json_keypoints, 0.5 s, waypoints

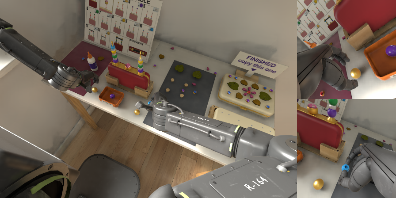R 439 -121 77, 1 42 -91, 100 -1 1, 5, tips 15 26 90, 16 49 92, 6 36 54, -8 33 49, -18 34 44. L 425 166 42, -1 0 -100, -99 -17 1, 45, tips 13 -11 104, 20 -68 105, 6 -68 105, -8 -34 55, -18 -33 50. Base. Camera 149 -220 644, 47 17 -87, 41 -91 4
{"right": {"points": [437.3, -171.9, 185.8, 426.3, -121.4, 76.9, 450.8, -121.6, 77.0], "thumb": [14.7, 25.7, 89.9], "index": [16.4, 49.2, 91.9], "middle": [5.7, 36.5, 53.9], "ring": [-8.0, 33.3, 48.7], "little": [-17.9, 34.0, 43.9]}, "left": {"points": [426.4, 165.9, 161.5, 393.3, 160.2, 41.8, 457.6, 171.2, 41.3], "thumb": [12.7, -10.5, 104.3], "index": [19.9, -68.4, 104.9], "middle": [5.6, -68.2, 105.3], "ring": [-8.4, -33.7, 55.3], "little": [-17.9, -32.9, 49.9]}, "base": [0.0, 0.0, 0.000]}

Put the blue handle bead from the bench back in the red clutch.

{"right": {"points": [495.0, -138.5, 301.4, 486.0, -88.0, 192.5, 506.0, -88.1, 192.6], "thumb": [15.2, 31.5, 87.8], "index": [16.5, 41.6, 88.1], "middle": [5.7, 37.5, 53.1], "ring": [-8.9, 35.2, 47.0], "little": [-17.7, 34.0, 43.7]}, "left": {"points": [426.3, 166.0, 161.4, 393.2, 160.3, 41.7, 457.6, 171.3, 41.2], "thumb": [12.7, -10.1, 104.4], "index": [19.7, -68.9, 104.9], "middle": [5.2, -68.7, 104.6], "ring": [-8.4, -33.6, 55.3], "little": [-17.8, -33.0, 49.7]}, "base": [0.1, 0.0, 0.000]}
